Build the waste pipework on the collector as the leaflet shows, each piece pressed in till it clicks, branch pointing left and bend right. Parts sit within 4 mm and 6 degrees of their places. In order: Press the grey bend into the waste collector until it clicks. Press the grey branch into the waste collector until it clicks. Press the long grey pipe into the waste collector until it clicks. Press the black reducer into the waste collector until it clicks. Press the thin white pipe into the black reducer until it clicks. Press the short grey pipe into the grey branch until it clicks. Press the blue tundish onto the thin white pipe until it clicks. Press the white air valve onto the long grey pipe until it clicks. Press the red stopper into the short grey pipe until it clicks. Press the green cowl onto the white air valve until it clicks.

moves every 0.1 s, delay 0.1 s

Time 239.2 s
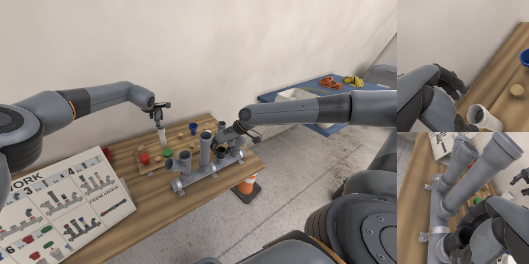C541 R528622353499600501400499505031t516522623i526569624m506570623r486543556e604532299 L450608392500600500515500401056t517489624i527417625m506417625r487460566e422538289 E481541

R501512500 L499503504
R501506499
R501501500
R501497499
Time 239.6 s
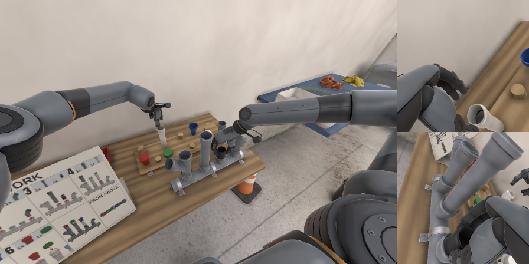C541 R528621352500600500400500505032t517521623i526569624m506570623r486543556e605531297 L450609392500600500515500401056t517489624i527417625m506417625r487460566e422538287 E481541

R501496499 L501499500
Rt505544481i498478493
L500499499
hold
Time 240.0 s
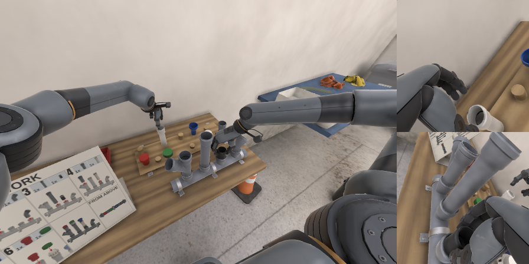C542 R528621352500600499400500505032t516522623i526569624m506570624r486543556e605531296 L450609392500600500515500401056t517489624i527417625m506417625r487460566e422538287 E481541

Rt504534488i499483495m500483494
Rt501512498i500494499m500494499 L500501499
R500498499t500499500i500501500m500501500 L501503499
R500499499t500499500i500501500 L501507498
Rt500499500i500502500m500502500 L501511498
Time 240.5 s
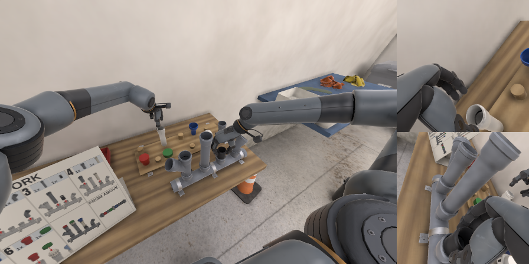C541 R528621352500600499400500505036t516519624i526571625m506572624r486543556e605531296 L450610391500600500515500401056t517489624i527417625m506417625r487460566e422539287 E481541

R501497500t500499500i500502500m500502500 L501515499
R501493500t500494500i501505500m500505500r500499502 L500518499
R500485500t500490500i501512500m500512500r500499505 L500519499
R500479499i501511500m500511500r500499505 L500518499t500497500i500503500m500503500
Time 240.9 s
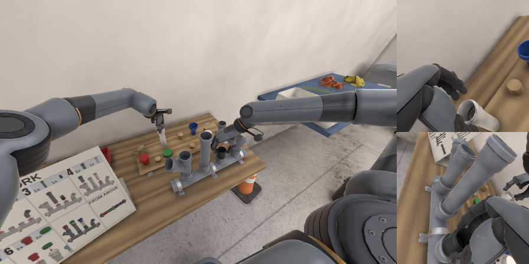C541 R528617352500600499400500505047t516514624i526577625m506578625r487542558e606531295 L451618391500600500515500401056t517489624i527417625m506417625r487460566e422543288 E481541

R500480499t500496500i501506500m500506500r500499505 L500514499t500491500i499508500m500509500
R500486500m500501500r500499505 L500509500t500488500i499512500m500513500
R499493500i500499500m500499500r500499505 L499503500t500489500i499512500m500513499
R500498500m500499500 L499501500t500490500i499512500m500513500
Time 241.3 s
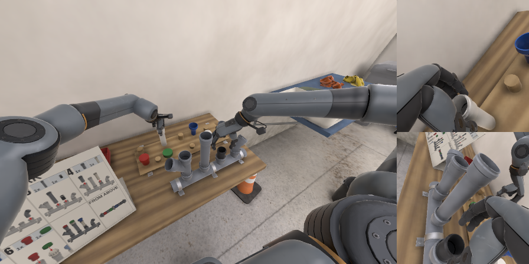C541 R528611352500600499400500505057t516510624i527584625m506584625r487541565e607530293 L450622391500600500515500401035t517480624i526428625m506428625r487460566e423545289 E481541

Lt500495499i500503499m500504498
R500500500 Lt502476493i499509497m500511495r500500498
L501501500t504460485i499515494m500517491r500500497
L501500500t503468489i499513496m500514494
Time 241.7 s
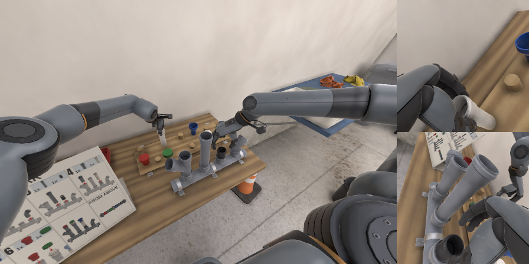C541 R528611352500600499400500505057t516510624i527583625m506583625r487541566e607530293 L450622391500600500515500401032t517478623i526430624m506429625r487460565e423545289 E481541

R501500501t500497500i500503500m500503500 L500498500t503468490i499516496m500518494r500500497
R501497506500501500500t500496500i500504500m500504500 L500494500t503469490r500500497
R502493513m500503500 L501488499
R504491527500502500500 L505479497500502500500r500500497
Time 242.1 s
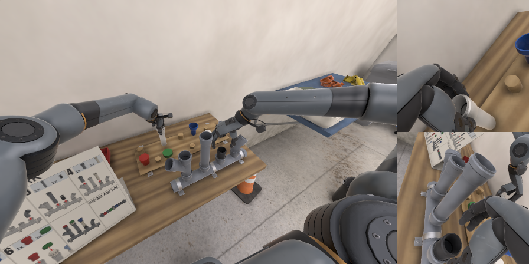C541 R529609355500600499400500506063t516507624i527586625m506587625r487541566e606530294 L451620391500600500515500401031t516478623i526430625m506429625r487460561e423544288 E481541

R505492539500504500500 L512470494500504500500
R507495546500504500500e481499523 L521466489500506500500
R508498549501504500500e478500525 L531465484500509500500t504466488i499517495m500520492r500499498e499471493
R507500552501504500500 L536466481500510500500r500499498
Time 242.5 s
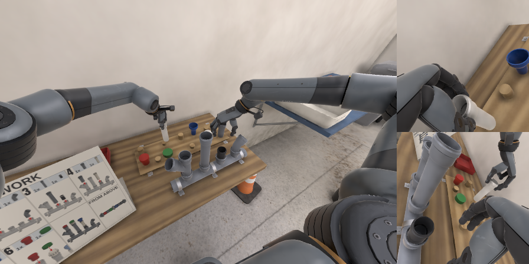C541 R532607374500600499401500512064t516507624i527587625m506587625r487541566e598529303 L460605386500600500505500400031t516478623i526430625m506429625r487459559e421532286 E481541

R508503551501504499500 L539468480499510500500t505462485i498520494m500522491
R508505551501504499500 L541471479499511500500t506459483i498522493m500524490r500499499
R507507551501505500500 L541472479500511500500t506457481i498523492
R507510548501505500500 L542473479500510500500r500499499
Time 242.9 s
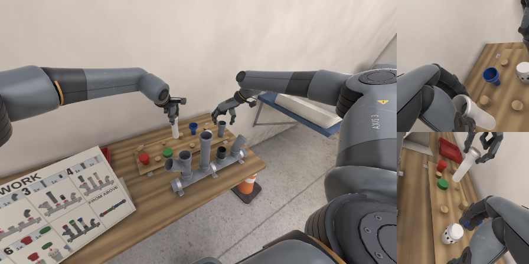C541 R535609397500600499402500518064t516507624i527587625m506587625r487541566e585536316 L477592377500600501489501401031t516478623i526431625m506429625r487458557e422523283 E481541

R507513542501504500500 L542474478499510500500r500499499
R505513530 L543475477499511499500t505463485i498519494m500521491
R503510518501502499500 L543477477500511499500t504469489i499516495m500518493
R502505508 L544479477500510500500
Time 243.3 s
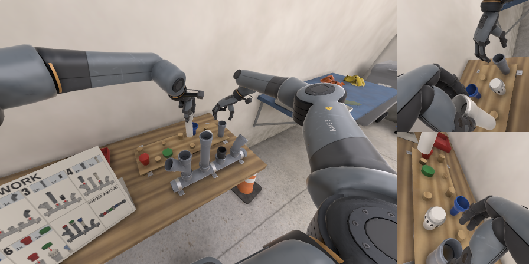C542 R537614410500600499402500522064t516507624i527587625m506587625r487541566e572546324 L496581367500600500473500404031t516478623i526430625m506429625r486457556e426517282 E481541

L545482476500510500500
R501499500 L546487476500511500500e519491501
L546493477499511500500
L541504479499510500500
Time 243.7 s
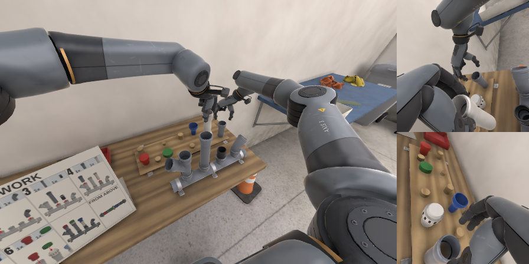C541 R537614411500600500403500522064t516507624i527587625m506587625r487541566e571547325 L516576357499600500458500409031t516478623i526431624m506429625r486457556e435514283 E481541

L533515482500509499500
L521518489500507499500
L511516494500504500500
L504509497500502500500
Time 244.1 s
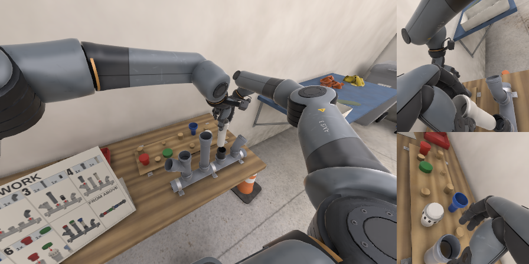C541 R537615411500600500403500522064t516507624i527587625m506587625r487541566e571546324 L527583351500600500449500414031t516478623i526431624m506429625r486457556e440517285 E481541

L501503499
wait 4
L499500500
hold
hold
hold
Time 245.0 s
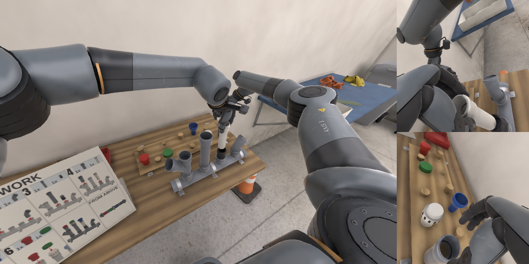C541 R537615411500600500403500522064t516507624i527587625m506587625r487541566e571546324 L527584351500600500448500415031t516478623i526431624m506429625r486457556e440518285 E481541

L501501500
L501502500
L502503500
L503505500
L503506499501500501500
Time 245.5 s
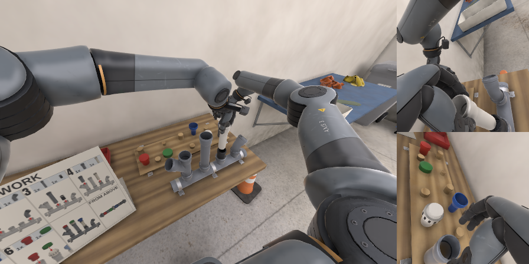C541 R537615411500600500403500522064t516507624i527587625m506587625r487541566e571546324 L528585351500600500448500415031t516478623i526431624m506429625r486457556e440518285 E481541

L503507499t505468490i499516496
L502508499
L501511500
L500515500
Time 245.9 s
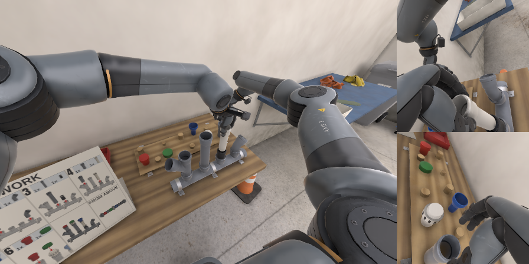C541 R537615411500600500403500522064t516507624i527587625m506587625r487541566e571546324 L529589351499600500448500415031t517478623i526430625m506429625r486457556e442519286 E481541

L499517500
L500518500
L500517500
L500516500
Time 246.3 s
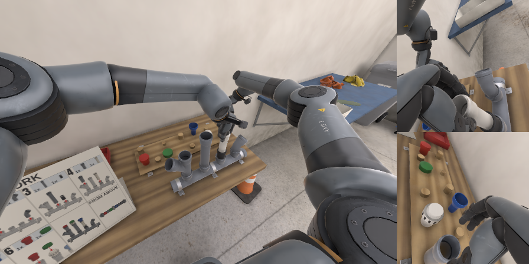C541 R537615411500600500403500522064t516507624i527587625m506587625r487541566e571547324 L529596351499600501448500415031t517478623i526431625m506430625r486457556e443522287 E481541

L500519499t504466488i499517495m500519493
L499521500t504462486i498519494m500520492
L499521501t504458483i498522493m500522491
L499515501t505456481i498522492m500523490
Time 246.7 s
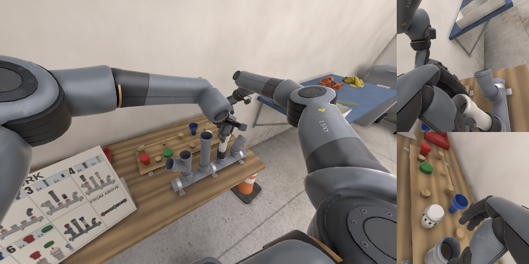C541 R537614412501600501403500522064t516507624i527587625m506587625r487541566e572547326 L529597352500600502448501414031t517478623i525431624m506430624r486457556e443523289 E481541

L499508501
L499502501m500523491
L500497500
L500496500
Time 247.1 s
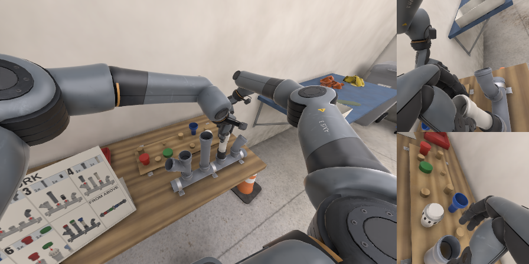C541 R537615411500600500403500522064t516507624i527587625m506587625r487541566e571546324 L529596351499600500448500414031t517479623i525432624m506430624r486457556e443522287 E481541

hold
hold
R500501499 Lt503465488i499516495m500517493
R500503499 L500498499t501488498i500506499m500506498
R501506499e503507499 L500499499t500501500i500499500m500499500
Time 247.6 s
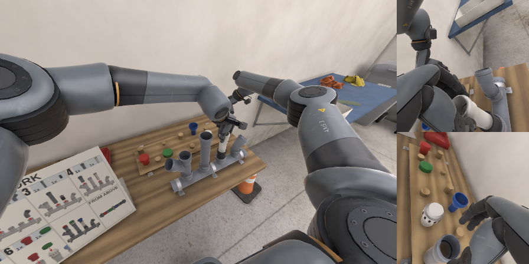C541 R537615411500600500403500522064t516507624i527587625m506587625r487541566e571547324 L529596351499600500448500414032t517479624i526431624m506430625r486457556e442522287 E481541

R500510499e503510499 Lt500501500i500499500m500499500e502498499
R501514499 L500496500t500501500i500498500m500498500
R500517499 L500492500t500501500i500498500m500498500
R500519499 L500485499t500505500i501495500m500495500r500501502
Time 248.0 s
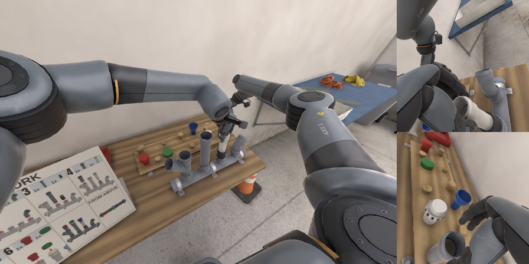C541 R538621411500600500403500522064t516507624i527587625m506587625r487541566e572551324 L529594351499600501448500415037t517482624i526429624m506427625r486457556e443521286 E481541

R499518499t501503500i500497500m500497500 L500480499t500509499i501489500m500490500r500501505
R500513500t501509500i499492500m500492500 L500481499t500509499i501489500r500503507
R500508500t500512500i499488500m500488500 L499486500t500505500i501493500r500502507
R500504499t500511500i499488500m500488500 L499492500t500501500r500501505
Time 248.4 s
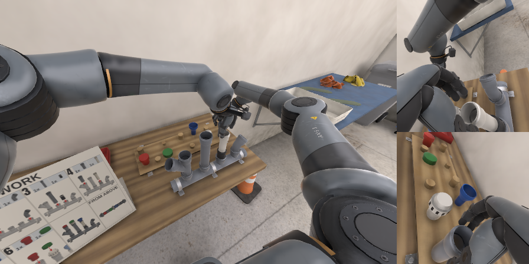C541 R537627411500600500403500522050t517514624i527580625m506580625r487541566e570554325 L529586351499600501448500415056t517491623i527418624m506418625r487460563e442518285 E481541

R500501500t500510500i499488500m500488500 Lr500500503
R500500500t500498500i499494500m500499500 Lt500499500r500500502
Rt501516497i500494498m500493497r500500499
Rt503535490i499487496m500486494r500500497
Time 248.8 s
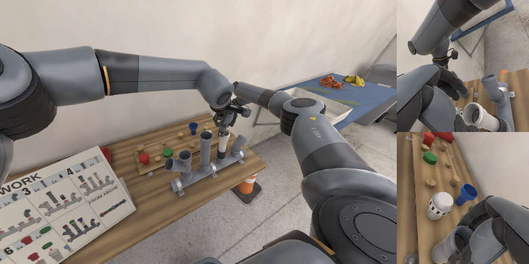C541 R537627411501600500403500522042t516515624i526573625m506574625r487541566e570555325 L529586351499600501448500415056t517490623i527418624m506418625r487460566e441518285 E481541

Rt505547482i498481494m500480492
R500499500t505544483i498480494r500500497 L500499500t500502500i500497500m500497499
R500495499t506545482i498476493m500476491r500500497 L498493500500499500500
R500488499t506544483 L493484500500496500500t500502500i500497500m500497500
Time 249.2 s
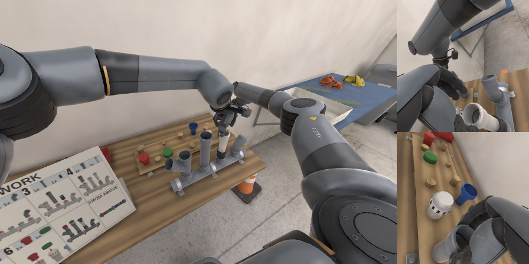C541 R538627411501600500403500522039t516519623i526574624m506575624r487541562e571554325 L528585351499600500449500414059t517491623i527415625m506415624r487460566e441518285 E481541

R499476498500499500500r500500497 L483475500500493500500
R498465497500498500500 L472470501500491500500
R496456493500496500500t506545482r500500497e510475495 L461472502500489500500e478480485
R493451489500495500500e512472493 L453479503500488500500e474482483
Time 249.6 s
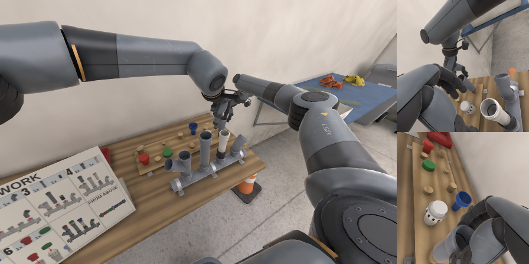C541 R537613409500600500402500519039t516518623i526573624m506575624r487541559e574546323 L517573352499600500461500408061t517492623i527414625m506414625r487460566e434510280 E481541

R490451484500495500500e515473490 L449487503500488500500e471487484
R488453479500494500500r500501498e516475488 L447494503499488500500e471492484
R486456475499494500500e516477487 L448500504499488500500e472495485
R484457472499494500500e515479487 L447505504500488500500e474497485
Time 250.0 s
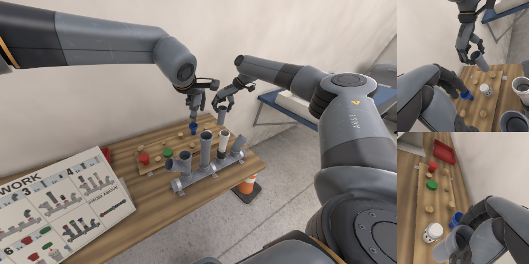C541 R532592400501600500401501511039t516518623i526573624m506575624r487541557e582535318 L494570354500600500478500402061t517492623i527414625m506414625r487460566e421506273 E481541

R482460470500494501500e514481486 L448510503500489500500e476499486
R480463468500494501500e513483486 L448513503500489500500
R479465466499494500500 L449517504500488501500
R479467465499494500500 L451521504500488501500
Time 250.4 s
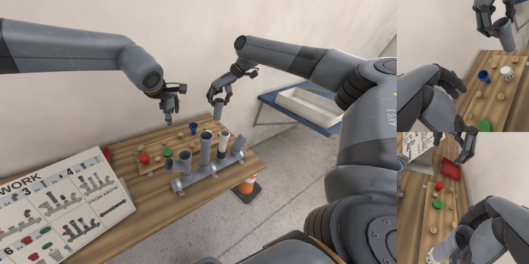C541 R523575386500600500400500502039t516518623i526573624m506575624r487542557e588527312 L471576356500600500496500400061t517492623i527414625m506414625r487460566e411506267 E481541

R478469463499494500500 L454525503500488500500
R477471462499494500500 L456528503500488500500
R476474460500494500500 L458532503500489500500
R476477459500494500500e505489490 L461536503500489500500e494508502
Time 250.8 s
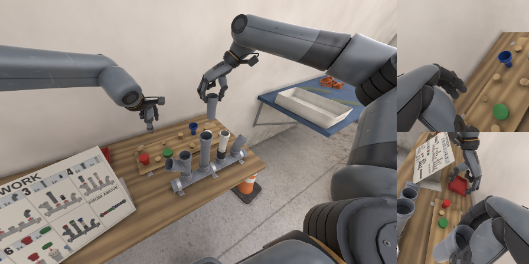C541 R512562369500600501400501492039t516518623i526573624m506575624r487542557e592523307 L451588357500600500514500401061t517492623i527414625m506414625r487460566e404510265 E481541

R475480458499494500500e503490492 L466539503500488501500
R474484457499494500500e502493494 L470543502500488501500
R475491457499495501500e501494495 L475547502500488500500
R474497457499494501500e500494496 L480549502500489500500
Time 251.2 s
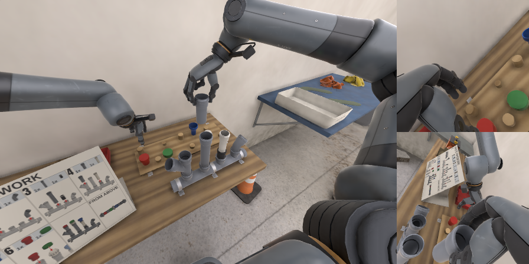C541 R501555350500600500401500484039t516518623i526573624m506575624r487542557e593519304 L437607358500600500532500405061t517492623i527414625m506414625r487460566e404515269 E481541

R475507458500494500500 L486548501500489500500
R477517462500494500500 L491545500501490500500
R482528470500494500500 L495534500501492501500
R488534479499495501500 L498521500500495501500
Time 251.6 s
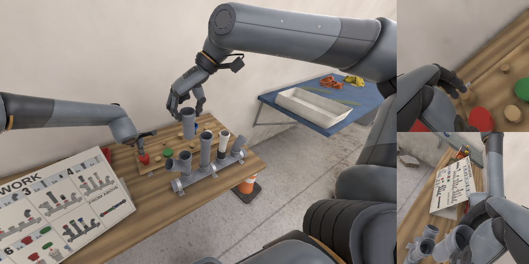C541 R491562334501600501403501475039t516518623i526573624m506575624r487542557e592519304 L433626359500600500546500411061t517492623i527414625m506414625r487460566e408523276 E481541

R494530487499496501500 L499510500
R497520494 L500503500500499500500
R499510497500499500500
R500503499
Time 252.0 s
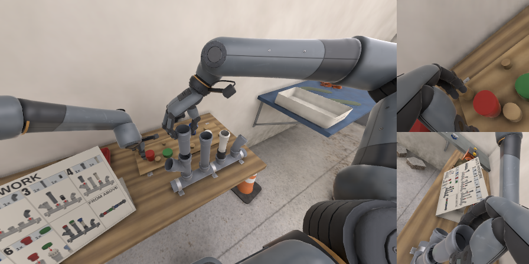C541 R489572330500600500404500471039t516518623i526573624m506575624r487542557e592521305 L432629359500600500548500412061t517492623i527414625m506414625r487460566e409525277 E481541

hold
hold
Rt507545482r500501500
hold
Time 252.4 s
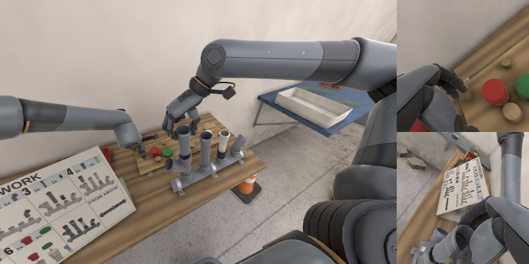C541 R489572330500600500404500471039t516518623i526573624m506575624r487542556e592521305 L432629359500600500548500412061t517492623i527414625m506414625r487460566e409525277 E481541

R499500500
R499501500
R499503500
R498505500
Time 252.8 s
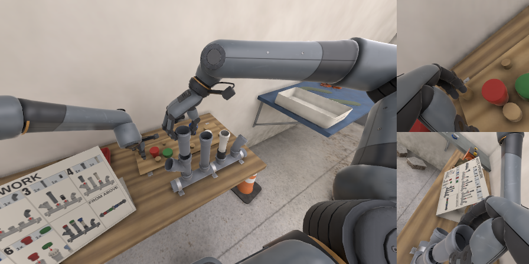C541 R489573331500600500404500471039t517518623i526573624m506575624r486543556e592521306 L432629359500600500548500412061t517492623i527414625m506414625r487460566e409525277 E481541

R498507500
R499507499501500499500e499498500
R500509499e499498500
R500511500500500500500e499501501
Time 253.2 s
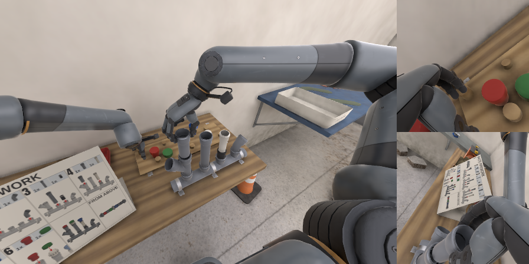C541 R488576330501600501404501471039t517518623i526573624m506575624r486543556e591521306 L432629359500600500548500412061t517492623i527414625m506414625r487460566e409525277 E481541

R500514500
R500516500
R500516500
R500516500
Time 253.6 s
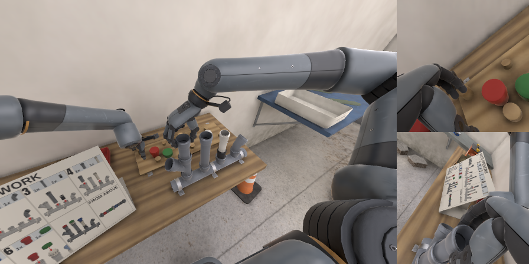C541 R488583331501600500404501471039t517518623i526573624m506575624r486543556e591523307 L432629359500600500548500412061t517492623i527414625m506414625r487460566e409525277 E481541

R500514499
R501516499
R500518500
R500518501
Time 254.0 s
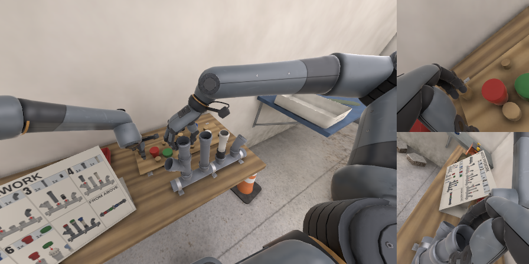C541 R487585332500600502404501471039t516518623i526573624m506574624r486543556e590524309 L432629359500600500548500412061t517492623i527414625m506414625r487460566e408525278 E481541

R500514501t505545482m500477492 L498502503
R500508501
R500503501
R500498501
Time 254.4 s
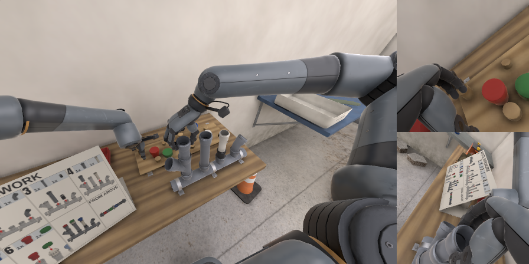C541 R488584331501600501404501471039t516517623i526573624m506574624r486543556e591523308 L432629359500600500548500412061t517492623i527414625m506414625r487460566e409525277 E481541

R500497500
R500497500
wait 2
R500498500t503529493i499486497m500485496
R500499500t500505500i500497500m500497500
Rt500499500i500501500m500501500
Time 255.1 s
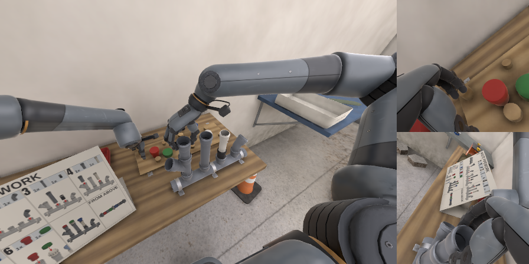C541 R488584330501600500404501471041t516517623i526573624m506575625r486543556e591523307 L432629359500600500548500412061t517492623i527414625m506414625r487460566e409525277 E481541

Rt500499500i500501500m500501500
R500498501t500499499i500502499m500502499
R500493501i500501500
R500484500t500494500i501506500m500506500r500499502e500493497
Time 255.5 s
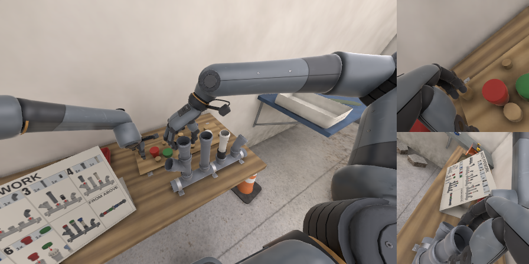C541 R488583331501600500404501471046t516514623i526576624m506577624r486543556e591523307 L432629359500600500548500412061t517492623i527414625m506414625r487460566e409525277 E481541

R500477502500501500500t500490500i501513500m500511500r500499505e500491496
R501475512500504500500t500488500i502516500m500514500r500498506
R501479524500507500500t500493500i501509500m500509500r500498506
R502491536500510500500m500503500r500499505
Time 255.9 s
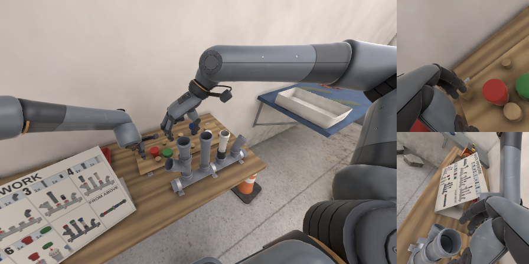C541 R488573336501600501403501476071t516503623i528591625m506590624r487540563e590521307 L432629359500600500548500412061t517492623i527414625m506414625r487460566e409525277 E481541

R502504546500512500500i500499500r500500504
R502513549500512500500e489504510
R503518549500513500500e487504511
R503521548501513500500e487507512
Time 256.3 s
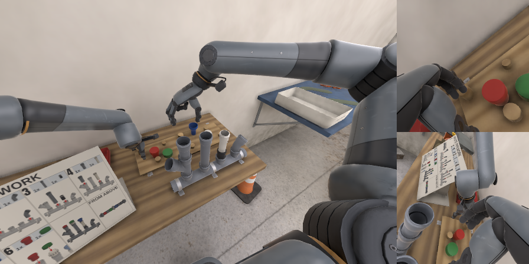C541 R490577357501600500400501495071t516503623i528590625m506590624r487540566e586522311 L432629359500600500548500412061t517492623i527414625m506414625r487460566e409525277 E481541

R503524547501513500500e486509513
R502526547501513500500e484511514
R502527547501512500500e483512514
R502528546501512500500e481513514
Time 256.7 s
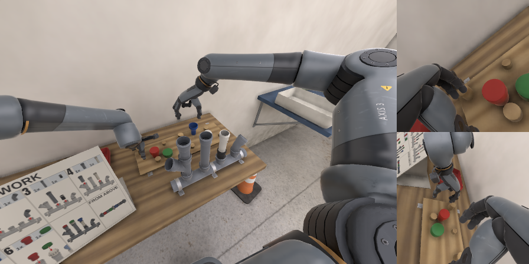C541 R491588378501600500401501514071t516503623i528590625m506590624r487540566e578527317 L432629359500600500548500412061t517492623i527414625m506414625r487460566e409525277 E481541

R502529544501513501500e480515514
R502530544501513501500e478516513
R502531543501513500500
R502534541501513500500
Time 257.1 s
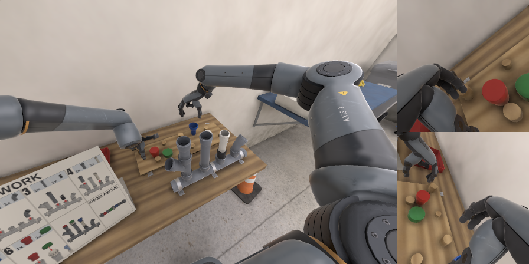C541 R492601398500600499406501533071t516503623i528590625m506590624r487540566e568535324 L432629359500600500548500412061t517492623i527414625m506414625r487460566e409525277 E481541

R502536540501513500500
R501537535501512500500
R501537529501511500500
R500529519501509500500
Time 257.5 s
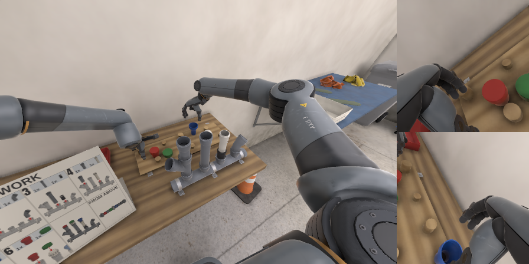C541 R493617413500600499413501550071t516503623i528590625m506590624r487540566e556547328 L432629359500600500548500412061t517492623i527414625m506414625r487460566e409525277 E481541

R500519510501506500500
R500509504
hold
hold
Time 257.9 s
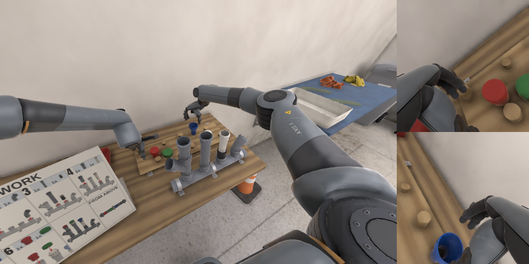C541 R493622416500600500416500554071t516503623i528590625m506590624r487540566e553551328 L432629359500600500548500412061t517492623i527414625m506414625r487460566e409525277 E481541

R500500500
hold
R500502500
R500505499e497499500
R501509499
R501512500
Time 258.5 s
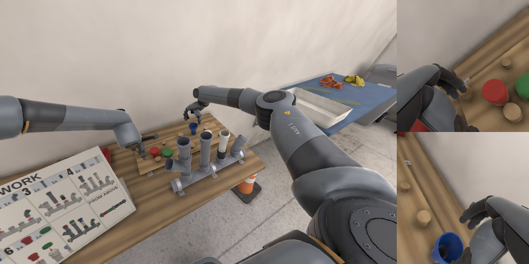C541 R493624416500600500416500554071t516503623i528590625m506590624r487540566e552552328 L432629359500600500548500412061t517492623i527414625m506414625r487460566e409525277 E481541

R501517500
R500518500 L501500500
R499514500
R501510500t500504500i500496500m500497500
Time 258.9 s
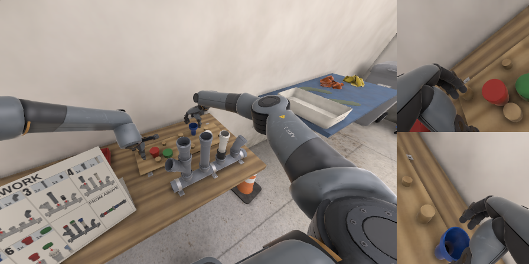C541 R493631416500600500416500554071t516503623i528590625m506590624r487540566e550556328 L432630359500600500548500412061t517492623i527414625m506414625r487460566e409525277 E481541

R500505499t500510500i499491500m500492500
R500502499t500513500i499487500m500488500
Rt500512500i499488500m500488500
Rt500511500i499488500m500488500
